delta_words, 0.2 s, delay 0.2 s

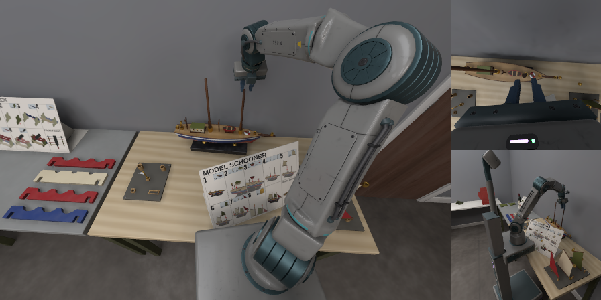R 85 396 646, -2 93 36, 100 -1 8, 23. Base. Head -7 51. Camera 801, 0 78 63, 100 0 0

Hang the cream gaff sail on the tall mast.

R right 56 up 18 away 2 tipaway 9 cw 1 tipright 4 open 24 B500500500 E500499
